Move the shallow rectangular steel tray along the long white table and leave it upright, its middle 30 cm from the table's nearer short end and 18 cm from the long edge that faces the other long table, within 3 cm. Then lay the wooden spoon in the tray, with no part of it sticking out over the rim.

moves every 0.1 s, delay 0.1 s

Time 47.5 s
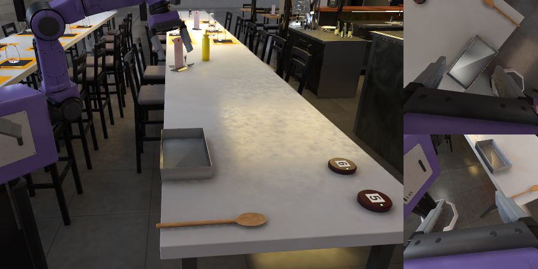C525 R395572405531560574595474481094e301569351 L481553518536588469419513443094e389525497

hold
L501501500
L503506499500500501500
L506515498501500502500e504500501
L511527495502499504500e507500502
L515540493504499506500e510500504
L518553490505499508500e514501504
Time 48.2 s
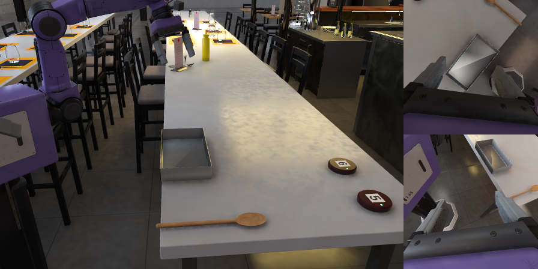C525 R395572405531560574595474481094e301569351 L483559517534589470419511443094e390525497

L519565487508501509500e517501505
L519576484510503509500e520502506
L516585480512506508500e522503506
L513592475513509506500e523504506
L510591468513512502500e522505502
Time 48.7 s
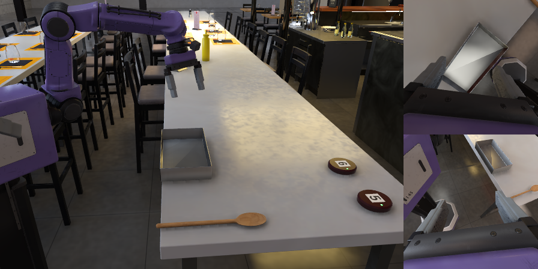C525 R395572405531560574595474481094e301569351 L491588511521596481416508447094e398526499

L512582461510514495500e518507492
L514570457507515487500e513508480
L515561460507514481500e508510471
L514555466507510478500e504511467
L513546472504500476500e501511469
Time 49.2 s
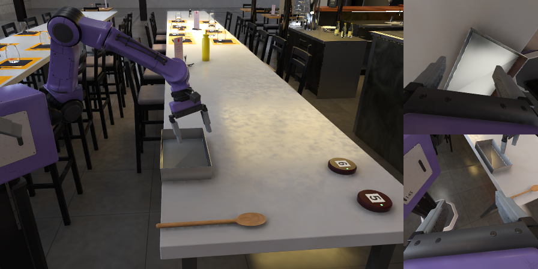C525 R396572405531560574595474481094e301569351 L496619495530595488409524466094e405529495

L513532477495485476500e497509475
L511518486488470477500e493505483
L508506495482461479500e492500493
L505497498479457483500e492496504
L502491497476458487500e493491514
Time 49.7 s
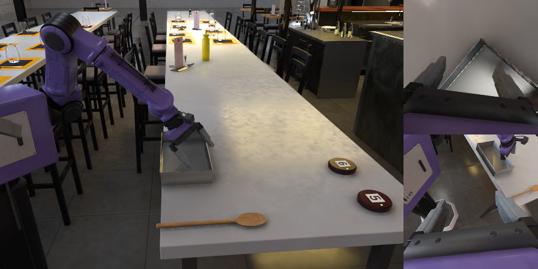C525 R395572405531560574595474481094e301569351 L501630487560580493435544439094e404532485

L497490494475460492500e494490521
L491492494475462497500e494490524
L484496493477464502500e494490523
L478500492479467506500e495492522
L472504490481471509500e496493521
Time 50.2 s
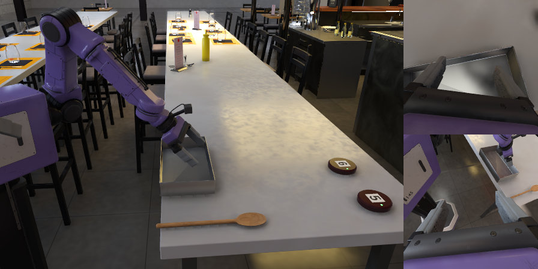C525 R395572405531560574595474481094e301569351 L498627485567574504483520403094e402529493

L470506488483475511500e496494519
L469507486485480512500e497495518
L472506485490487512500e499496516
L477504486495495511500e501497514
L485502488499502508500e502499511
